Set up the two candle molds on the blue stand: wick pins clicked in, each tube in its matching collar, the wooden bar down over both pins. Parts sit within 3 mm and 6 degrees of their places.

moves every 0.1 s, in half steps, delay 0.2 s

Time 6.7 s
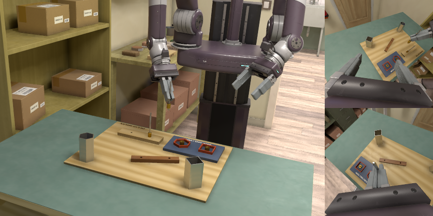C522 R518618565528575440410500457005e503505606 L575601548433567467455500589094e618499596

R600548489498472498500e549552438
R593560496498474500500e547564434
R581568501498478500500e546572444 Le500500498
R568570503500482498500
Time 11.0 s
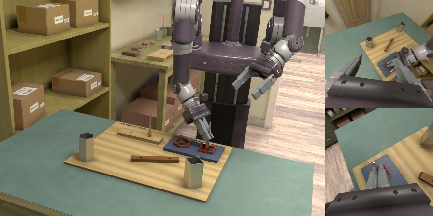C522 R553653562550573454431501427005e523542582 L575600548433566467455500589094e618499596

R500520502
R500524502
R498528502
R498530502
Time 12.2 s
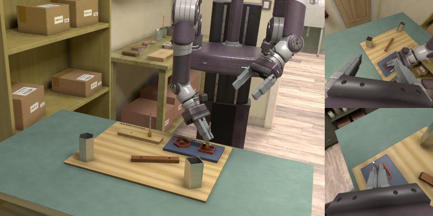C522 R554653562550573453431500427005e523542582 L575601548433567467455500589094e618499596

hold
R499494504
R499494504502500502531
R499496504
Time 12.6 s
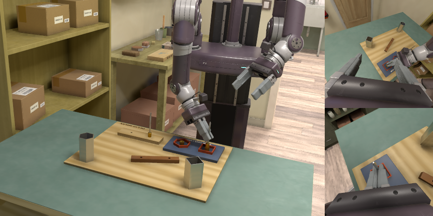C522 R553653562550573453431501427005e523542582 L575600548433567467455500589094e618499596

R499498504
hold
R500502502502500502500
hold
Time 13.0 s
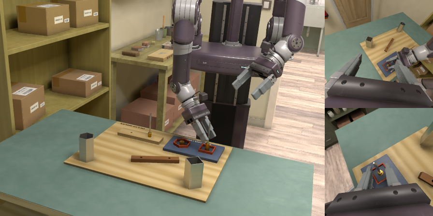C522 R553653562550573454431500427036e523541582 L575600548433567467455500589094e618499596

R498498502
R490488511
R481478520
R468466528500502500500
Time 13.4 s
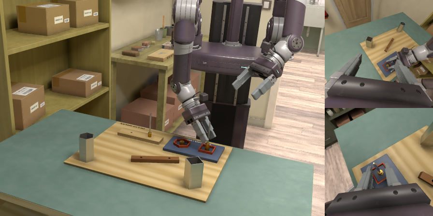C522 R553653562549574454431500427036e524541582 L575601548433567467455500589094e618499596

R455452534500504500500
R447438535500512500500
R439428534500518500500
R431434535500520500500
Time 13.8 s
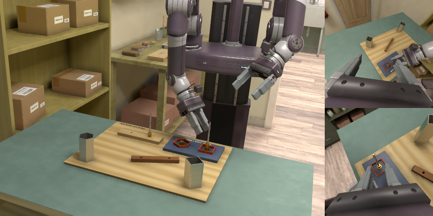C522 R547645567548574453430500428036e516534586 L575601548433567467455500589094e618499596

R424448538500522500500
R415468543498528500500
R407486546498532500500
R403496549500534500500
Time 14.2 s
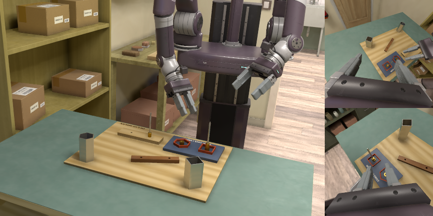C522 R532632575541574446420500440036e504520599 L575600548433566467455500589094e618499596

R403500547500534500500
R415510543500534500500
R428522537500532502500
R441542530500522502500
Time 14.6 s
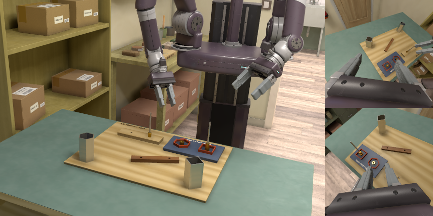C522 R512630584527573437408500461036e487520615 L575600548433567467455500589094e618499596

R454556526
R469552518502504500500
R485542510
R496526503
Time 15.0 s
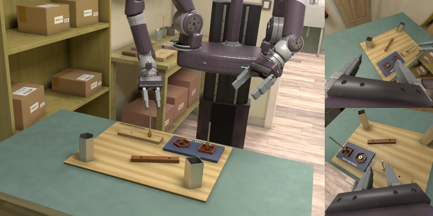C522 R499638591517572433403500475036e477529625 L575600548433567467455500589094e618499596

R500512502
hold
R500500502
hold
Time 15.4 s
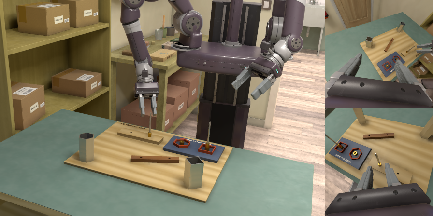C522 R497645592516573434403500476036e474535626 L574600548433567467455500589094e618499596

hold
hold
hold
hold
R504498501
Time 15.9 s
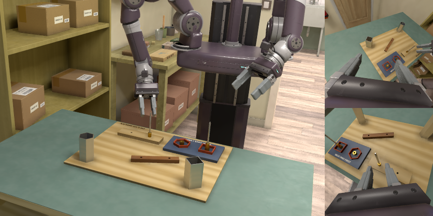C522 R497645592516573434403500476036e474535626 L574600548433567467455500589094e618499596

hold
R504498501
hold
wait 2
R503508494
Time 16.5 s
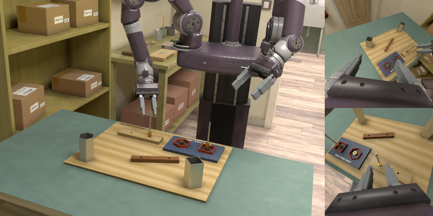C522 R497645592516573434403500476036e474535626 L575600548433567467455500589094e618499596

R506520485
R510532473502502500500
R511538465
R510532469
R507522477
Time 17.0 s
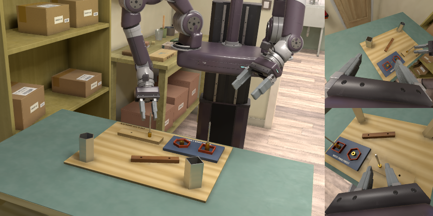C522 R498649589516574434403500477036e475539621 L574600548433567467455500589094e618499596

R506514485
R503508490
hold
R502500500
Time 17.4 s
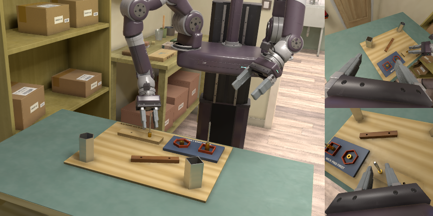C522 R499655583516574434403500477036e478545614 L574601548433567467455500589094e618499596

hold
hold
R502498502502500500464
hold
hold
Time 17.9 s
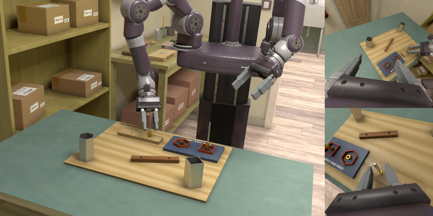C522 R499656582515574434403500477036e478546613 L575601548433567467455500589094e618499596

hold
R502496502
R502482500e513482510 Le500500498
R504466501
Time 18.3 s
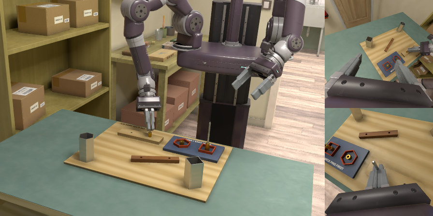C522 R499656582515574435403500477004e478545612 L574601548433567467455500589094e618499596

R515458496498494502500
R530458490498488500500
R553470481500480500500
R574484474500472500500
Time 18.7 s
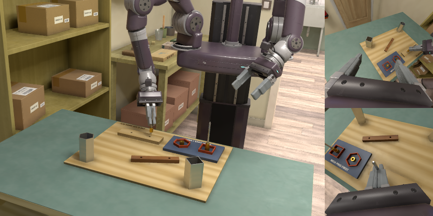C522 R501649581517574435403499475004e481539613 L575601548433567467455500589094e618499596

R583490471498468498500
R585490471498466498500
R578490472498468500500
R568490477498472500500
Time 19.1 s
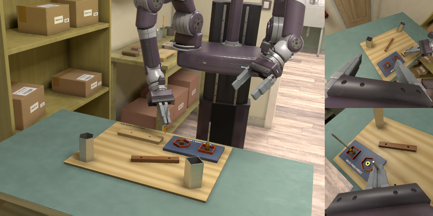C522 R517646576530574440411500455004e491535605 L575601548433567467455500589094e618499596

R552492485500478498500
R536494491500486498500
R521496495498492500500
R510498497498496500500
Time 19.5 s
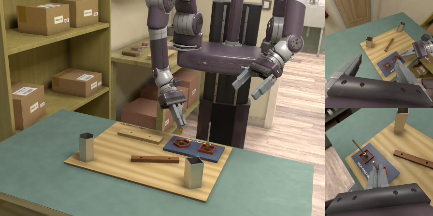C522 R529644571541575447420500440004e501533597 L575601548433567467455500589094e618499596

R506498501
R502498500500498500500
R502498502
hold
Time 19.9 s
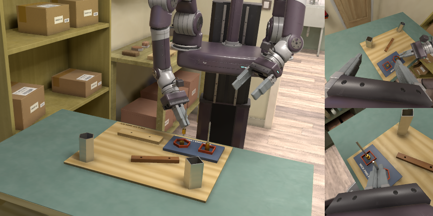C522 R532644570542574448422500437004e504533595 L575601548433567467455500589094e618499596

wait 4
R500498502
hold
hold
R500498502
R497502504
R497506504
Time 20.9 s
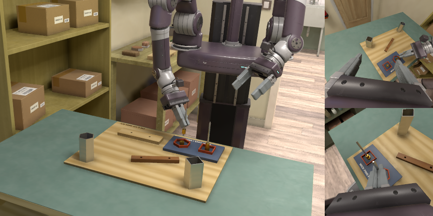C522 R532644570543574448423500437004e504533595 L575601548433567467455500589094e618499596

R497508504498502498500
R497510504
R497510504498500500500
R497508504
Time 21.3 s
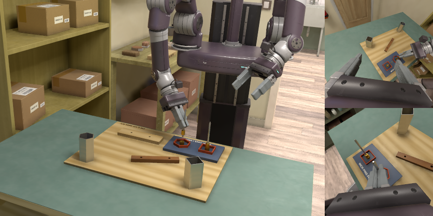C522 R531646571543573447422501437004e502534595 L575601548433567467455500589094e618499596

R497508504498500500500
R499508504
R500508502
R500508502
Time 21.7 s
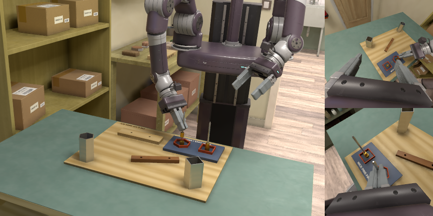C522 R530648571543573447422500437004e501537595 L575601548433567467455500589094e618499596

R502508502
R502508502
R502510502
R500510502
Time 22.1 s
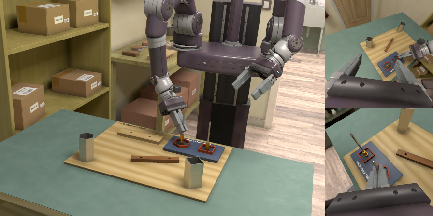C522 R530651571543573447422500437004e500540595 L575601548433567467455500589094e618499596

R499510504
R497510504
R497508504
R497512504
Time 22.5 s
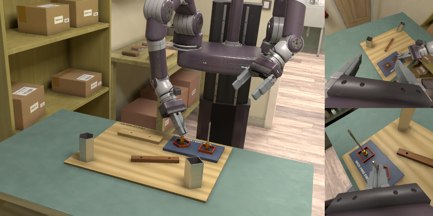C522 R530653571544572446422500437004e500543594 L575601548433567467455500589094e618499596

R497516504
R498522502
R498526502
R498500500500500500500
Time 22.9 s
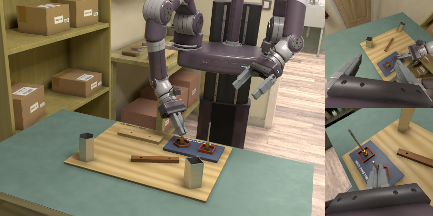C522 R530653571544571445422500437004e499544594 L575600548433566467455500589094e618499595

R498500502502500502500
R498500500502500502500
hold
hold
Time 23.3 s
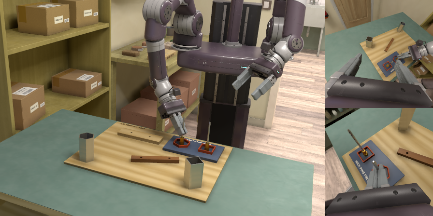C522 R530653571544571446423500437004e499543594 L575601548433567467455500589094e618499596

hold
R498500502502502502500
R498498502
hold
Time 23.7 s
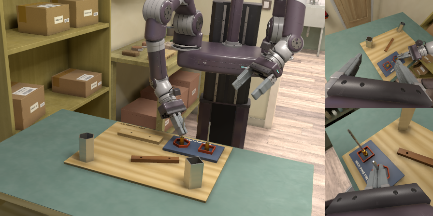C522 R530653571544571446422500437004e499543594 L575600548433567467455500589094e618499596

hold
R500496502
hold
R500494502
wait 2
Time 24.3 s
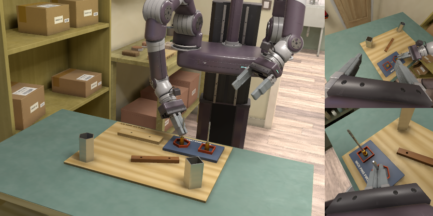C522 R530653571544572446422500438004e499543594 L574601548433567467455500589094e618499596

R500496502502500502540
R500498502502500502540
R500498502502500502540
R499500504502500502533
hold
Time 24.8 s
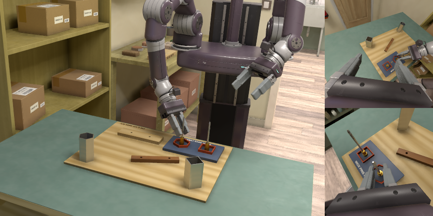C522 R530653571544572446422500437041e500543594 L575600548433567467455500589094e618499596

R499498504
R494490511
R483480520
R463472519500502500500
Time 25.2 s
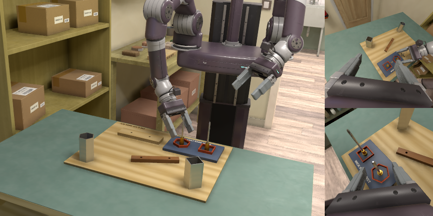C522 R530653571543573446422500437074e500542594 L575601548433567467455500589094e618499596

R444468513500504500500
R426470494500512500500
R413472474500522500500
R406474463500524500500
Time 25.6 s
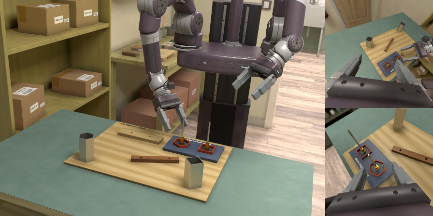C522 R522648574542573446421500439074e493537600 L575600548433567467455500589094e618499596

R404474461498522500500
R404472461498522502500
R404472463500522502500
R404472463500522502500
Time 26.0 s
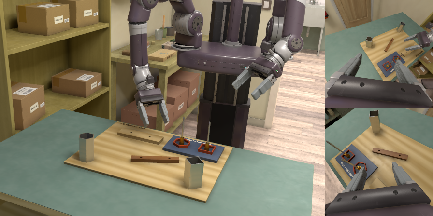C522 R502642567533572439412500452074e485531605 L575601548433567467455500589094e618499596

R406476463500524500500
R404478461498526500500
R404484461498528502500
R404494463500524502500
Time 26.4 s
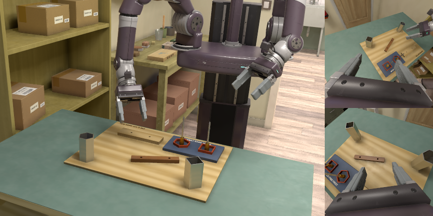C522 R481637559522572435405500468074e481528608 L575601548433567467455500589094e618499596

R404502463500520502500
R412510466500518502500
R423516471498516502500
R442514478498512502500
